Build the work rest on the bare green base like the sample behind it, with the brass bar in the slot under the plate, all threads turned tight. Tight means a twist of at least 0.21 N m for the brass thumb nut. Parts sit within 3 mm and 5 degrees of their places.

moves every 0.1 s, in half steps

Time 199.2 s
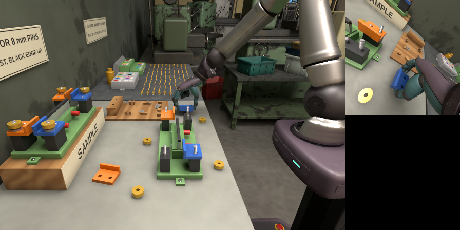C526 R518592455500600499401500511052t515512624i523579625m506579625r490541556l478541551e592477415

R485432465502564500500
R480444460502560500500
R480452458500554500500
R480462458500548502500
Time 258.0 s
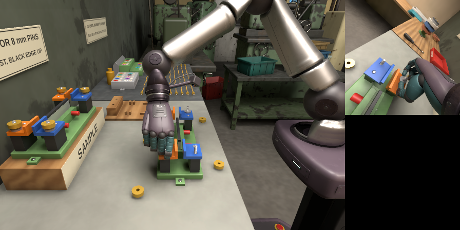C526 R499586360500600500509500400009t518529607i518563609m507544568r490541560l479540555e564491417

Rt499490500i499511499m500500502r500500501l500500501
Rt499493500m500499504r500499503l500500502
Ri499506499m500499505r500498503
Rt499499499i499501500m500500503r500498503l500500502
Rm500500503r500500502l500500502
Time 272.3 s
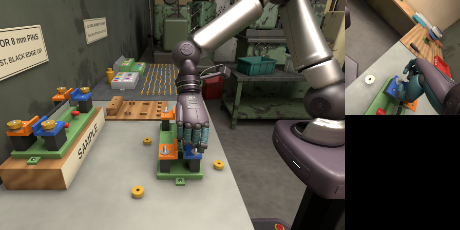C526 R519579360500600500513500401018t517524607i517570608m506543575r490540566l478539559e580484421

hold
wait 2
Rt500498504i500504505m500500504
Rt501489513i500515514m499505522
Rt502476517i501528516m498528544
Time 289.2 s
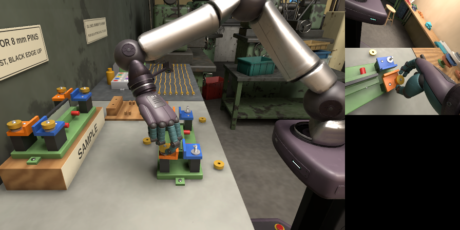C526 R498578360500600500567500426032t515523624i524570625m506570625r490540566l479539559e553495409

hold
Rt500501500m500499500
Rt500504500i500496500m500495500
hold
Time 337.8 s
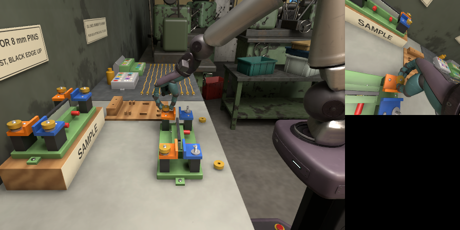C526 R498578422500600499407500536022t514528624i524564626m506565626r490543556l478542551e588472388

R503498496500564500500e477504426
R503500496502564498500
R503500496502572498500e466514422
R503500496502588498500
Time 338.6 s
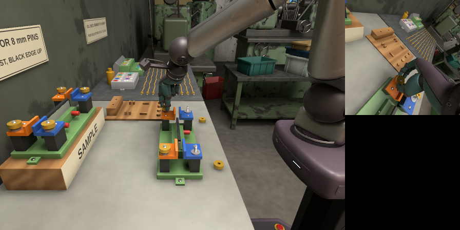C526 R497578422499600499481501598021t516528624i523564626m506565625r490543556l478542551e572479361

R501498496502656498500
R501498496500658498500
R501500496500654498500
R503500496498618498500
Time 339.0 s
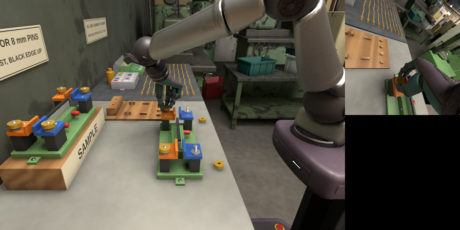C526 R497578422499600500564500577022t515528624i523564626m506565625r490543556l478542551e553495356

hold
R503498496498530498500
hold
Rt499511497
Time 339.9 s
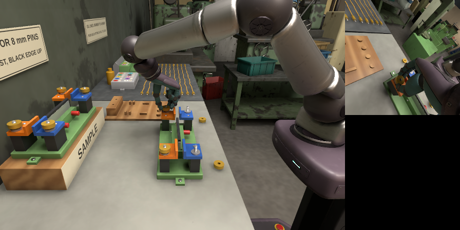C526 R497578422500600500584500554023t516527624i524565626m506565626r490543556l478542551e546500359

R502494498500402502500t500496500i500504500m500504500
R502494498500364500500t500496499i500504499m500504499
R502496498500346500500t500497500
R502498498502338498500t500499500i500503500m500502500
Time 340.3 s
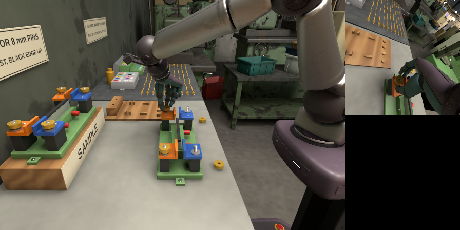C526 R497578422499600499538501592031t516523624i524569625m506569625r490543556l478542551e560489356

R503500496502338500500i500502500r500500503l500500503
R503500494502346500500i500501500r500500504l501498505
R503500494502358500500t499500500r500499504l501497504
R503498496502374502500r501496505l501498504
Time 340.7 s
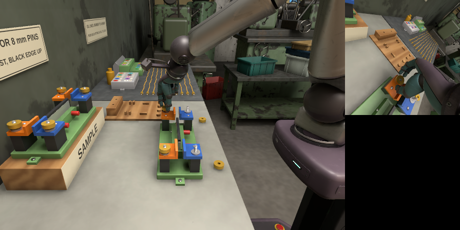C526 R498578422501600499457502590033t516523624i524571625m506570626r490543560l478540555e577476366

R503496496502396502500r500497504l500500502
R502494498501414504500r500499504l500500503
R502494500502426502500r500500502e538486577
R504494503502432502500r500500502
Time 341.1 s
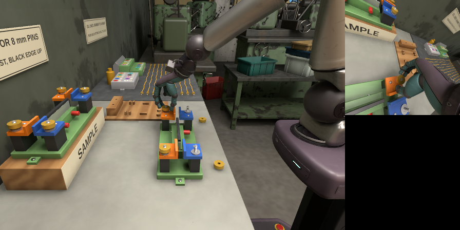C526 R498578422501600499417502556033t515523624i524571625m506570626r490540565l478539559e585472381

R502496502502434502500r500500501e527496573
R504496503502434502500
R502496500502432502500e521504574
R502496500500432502500
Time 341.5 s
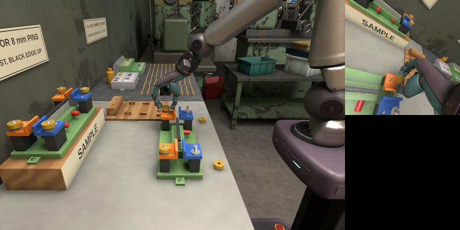C526 R498578422501600500403501523031t515524624i524571625m506570626r490540566l478539559e589472392

R502496500500432502500
R502498500500416502500
R502498500500392502500t499498501
R502498500498368502500
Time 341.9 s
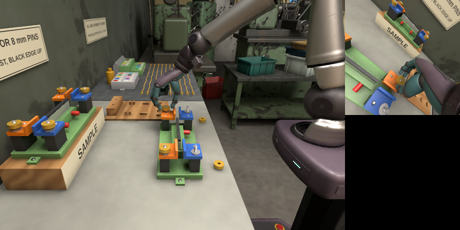C526 R498578422501600501402502479031t515525624i524571625m506570626r490540566l478539559e590474405

R502498502498352502500
R502498502498344502500
R504500503498342502500
R506502503498340500500t500501500
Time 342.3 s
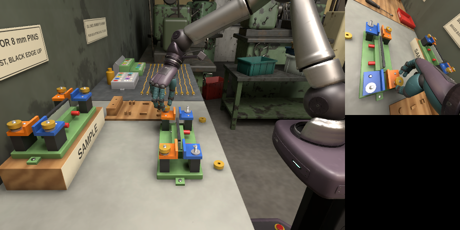C526 R497577422499600501450500413033t515522625i524571625m506570626r490540566l478539559e582485423

R506504503500340498500
R503506505500340498500e389586525
R504508503503340496500
R502506500503366496500
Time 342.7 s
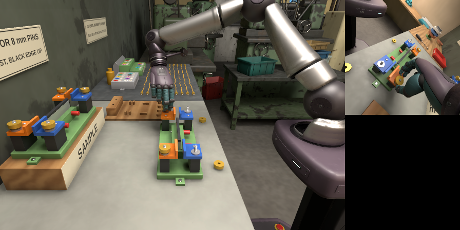C526 R497578422498600500536500407032t515523625i524571625m506570626r490540566l478539559e566498430

R502504498503414496500
Rl501500501
hold
hold
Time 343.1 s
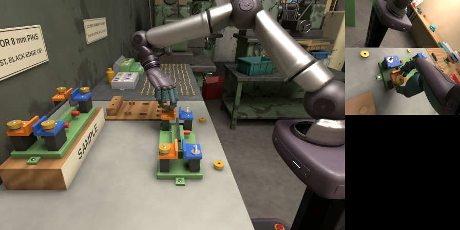C526 R497578422499600500567500426032t515523625i524570625m506570626r490540566l479539560e560502428

R502500500500498498500
hold
hold
hold
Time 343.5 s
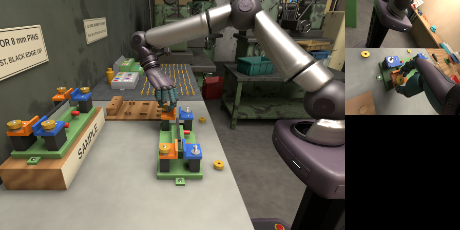C526 R497578422500600500568500427032t515523625i524570625m506570626r490540566l479539560e559503428

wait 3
R502500500
hold
hold
Rt500507499i500496500m501494499
hold
Ri500495500
Rt501500500i500495500m500495500
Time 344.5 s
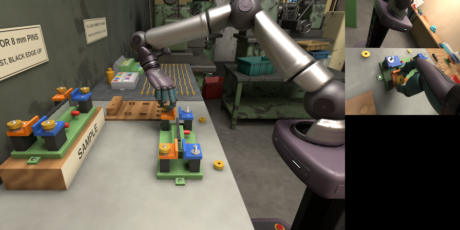C526 R497579422500600500568500427024t514526625i524566625m507566625r490540566l479539560e559503428

Ri500495500m499500500
Rt501504499i500499500m499499500
R502500500t501511498i499498499m500498499r500501498l500500498
Rt501512497m500496498r500500497
R504500501500526500500t501509498m500497499l500500497
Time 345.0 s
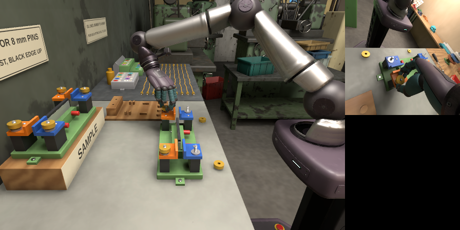C526 R497579422500600500568500427023t515527625i524565626m506565625r490540565l479539559e559503428

R504500499500574500500t501509498i500496499r500500497
R504498499500618500500t501510498m500496499r500500497l501500498
R504498499500644500500t501511497l501501498
R504498499500654500500t502513497i499495499m500495498r500500497l501501498
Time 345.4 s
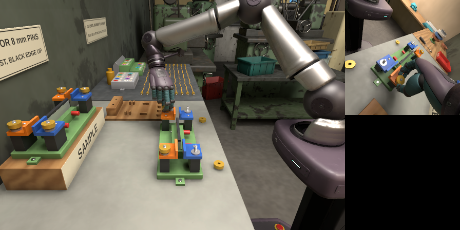C526 R498579422500600501523501403023t514527624i524565625m506565625r490540561l479540556e568497430

R502498498500660502500l500500498
R502498498498660502500t503513497r500501497l500500498
R502498498498662502500l500500498
R502500498500662502500
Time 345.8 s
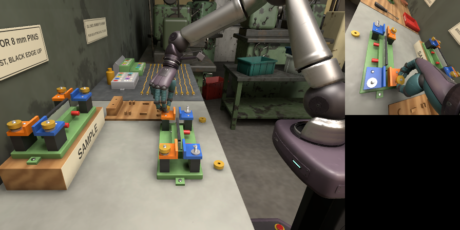C526 R497579422500600500440500420022t514527624i524564625m506565625r490541558l479540553e583483422

R504500499500662500500r499501498l500501498
R504498499500646502500
R504498499500618502500
R504498499502592502500t504513496r500502499l500501499
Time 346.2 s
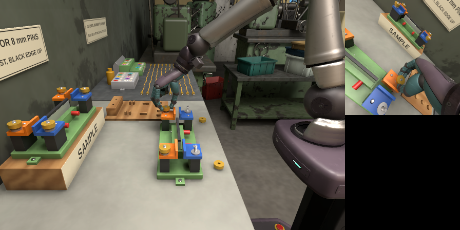C526 R498579422501600500401501489022t513528624i524565625m506565625r490541556l478541551e590474404

R502500498502578502500
R502500498502572502500e489490419
R503498496502568502500
R501498496500564502500e480498420
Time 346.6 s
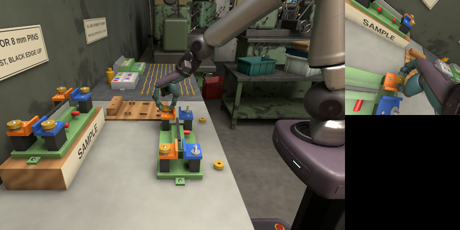C526 R498579422501600500405501530022t515529624i524566626m506566625r490543556l478542551e588472391

R501498496500564502500t503511498i499493498m500494498e476502421
R500498498500562500500
R500498498502564500500e471510427
R500500498502574498500
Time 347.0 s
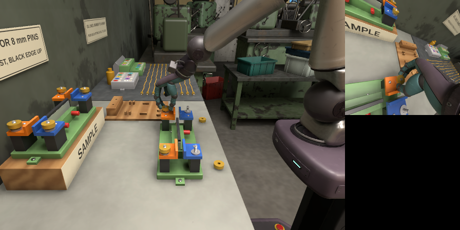C526 R498579422500600499421501561022t514528624i524565625m507566625r490543556l478542551e584472379

R500500498502592500500
R500498498502608500500
R500498500504628501500e421550410
R500498500504644499500
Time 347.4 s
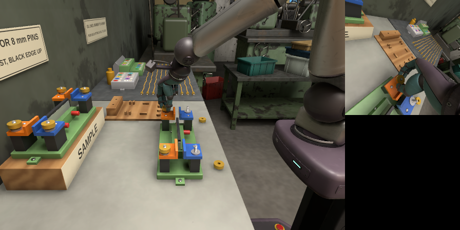C526 R498579422500600499465501594022t515528624i524565625m507565625r490543556l478542551e575477365

R500498500502654498500
R500498498502658498500
R500498498500658498500t503513496i499495498
R500500498500650498500
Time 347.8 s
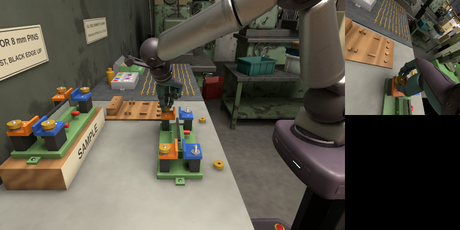C526 R497579422499600500549500587022t515527625i524565625m507565625r490543556l478542551e557490357

R500500498500610498500
hold
hold
R502498498498510500500
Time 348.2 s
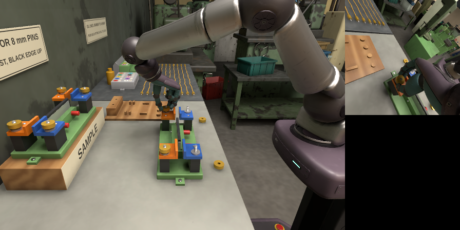C526 R497579422500600501583500556022t515528624i524566625m507565625r490543556l478542551e547499360

Rt502511498m499495499
Rt501512497
hold
R502498500t501506498i500497499m500497499
R502496500t501500500i500499500m501500500
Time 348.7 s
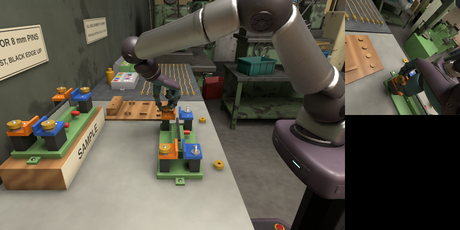C526 R497579422500600500584500554022t515528624i524566625m506565625r490543556l478542551e547499361

R502494500500474500500t500498500i500502500m500502500
R502492500500426502500t500497500i500504500m500504500
R502492500500382502500
R504494501500356500500t500498500i500502500
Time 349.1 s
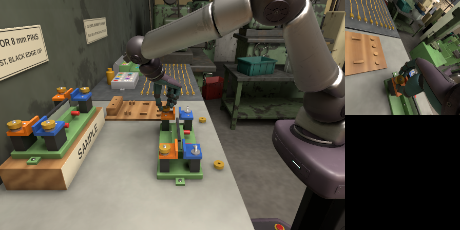C526 R497578422500600499564501577029t515525624i524569625m506569625r490543556l478542551e553493358

R504496501502346500500i500499500
R502498498502342500500t500499500i500499500m500501500r500499502l500499501
R503500496502346500500i499500500r500498506l501498505
R503500496502356500500i500501500r500499504l500498504
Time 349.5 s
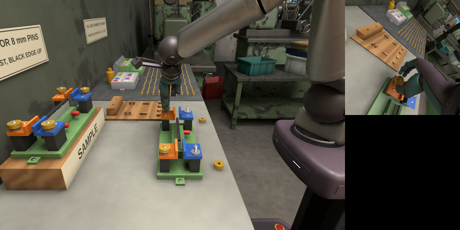C526 R497578422501600499484501599030t515524624i524569625m506570625r490542558l478541552e572479362

R505500497502368502500r500497505l501498504
R502498498502388502500r500498504l501499504
R502496500502408502500l501499504
R502494502502424502500r500500502l500500503
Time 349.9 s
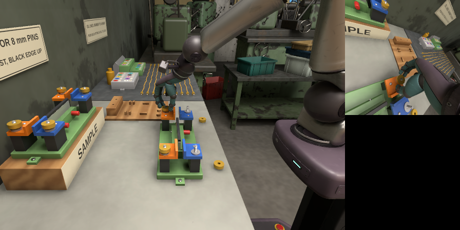C526 R498578422501600500426501568031t515524624i524570625m506570625r490539564l479539558e583473376

R504496503500432502500r500500502e534490578
R504496503500434502500r500501501
R504496503500434502500r500501501e526500575
R503496505500434502500t499499500r500501501
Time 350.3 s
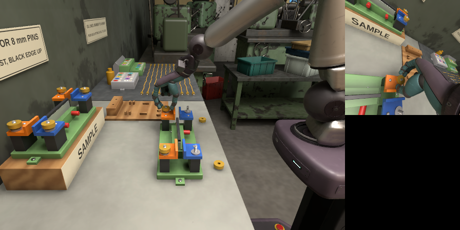C526 R498578422501600500407501536030t516525624i524570625m506570625r490540565l478539559e588471389

R502496502500432502500t499498500e517508574
R502498502500432502500t498497501
R500498500500422502500
R502498500498398502500t498496501
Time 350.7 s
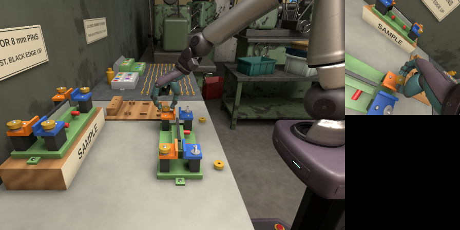C526 R498578422501600501400501498029t516526624i524570625m506570625r490540566l478539559e591473400

R502498500498372502500
R502498502498354502500t498495500
R501498504496344501500t499495500
R503500505496342501500t500499500
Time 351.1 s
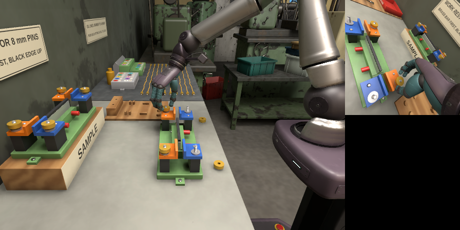C526 R497578422500600501428501431034t514521624i524570625m506570625r490540566l478539559e586481418

R505502505498340500500t501501500
R506504503498340498500t501502500
R506504503500340498500
R504508503501340496500
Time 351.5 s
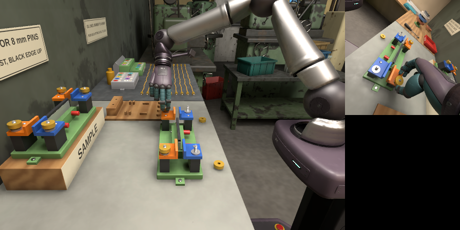C526 R497578422498600500508500400033t515522624i524570625m506570625r490540566l478539559e572495430

R504508503501356496500
R502506500501400496500
hold
R504500501503478496500
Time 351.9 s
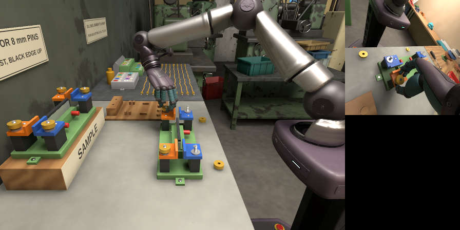C526 R497579422499600499565500424032t515523624i524569625m506570625r490540566l478539559e561503430

hold
Ri500502501
R502502498t500503500i500500501m500498500
Rt500505500i500497501m500495500
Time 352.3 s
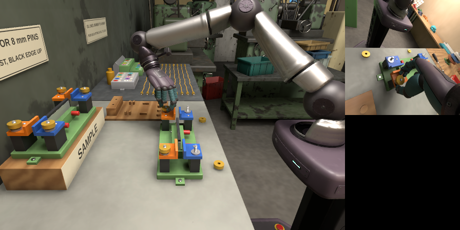C526 R497579422500600500568500427031t515523624i523568625m506570625r490540566l478539559e560503429

Rt500505500i500496500
Rt500505500i500495500m500495500
Rt501500500i500499500m500495500
Rt501504499i500497499m500498499
Rt501510497i500495498m500497498r500500498l501500498
Rt501515496i499493498m500495497r500500497
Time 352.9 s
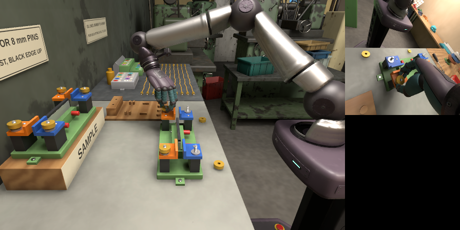C526 R497579422500600500568500427023t515527624i524565625m506565625r490540566l478539559e559503429

R502498500500502500500t501513497l501501497
R502498500500534500500t501513497r500500497
R504498501500580500500r500500497l501500498e543468509
R504498499500620502500l500500498
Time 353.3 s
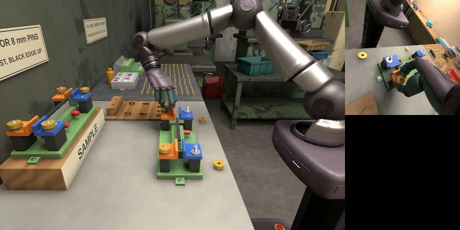C526 R497579422500600500555500417022t514528624i524565625m507565625r490540562l479540556e562502430

R504498499500642502500r500500497l500500498
R504498499500652502500
R502498498498656500500t503513496r500501497l500501498
R502498498498656500500
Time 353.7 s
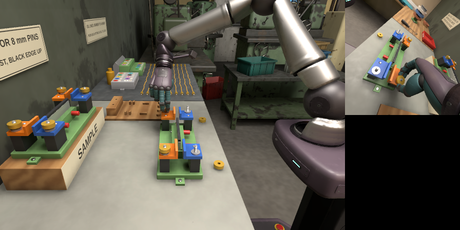C526 R498579422500600501479501402022t513528624i523564625m507565625r490540559l479540554e577490428

R502498498498656502500
R504498499500656502500t504513497r499501498l500501498
R504498499500656502500
R504498499500638502500
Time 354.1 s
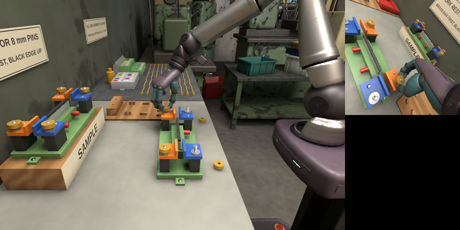C526 R497579422501600500412501453022t514527624i523564625m507564625r490542557l478541551e588478414

R504498499502614502500
R504498499502592502500r500501499
R504498499502580502500
R504498499502572502500
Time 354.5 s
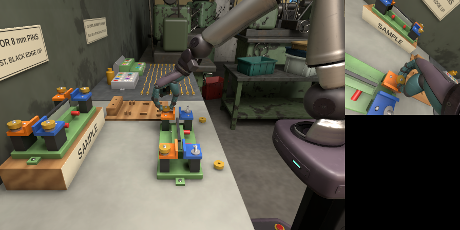C526 R498579422501600500400501509021t513529624i524565625m507565625r490542556l478542551e589472398

R503498496500568500500t506511497i499493498m499494498r500501500e483494414
R503498496500566500500
R503498496500564500500e477502417
R503498496502562500500e474506421
